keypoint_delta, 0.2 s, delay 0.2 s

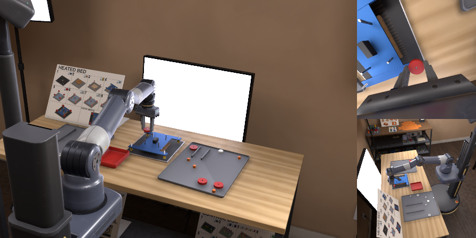R -125 926 1898, 0 100 -1, -88 0 48, 39. Base. Camera 976, 1 42 91, 100 -3 0

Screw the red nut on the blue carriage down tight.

R501500500458500481538500519 B500500500
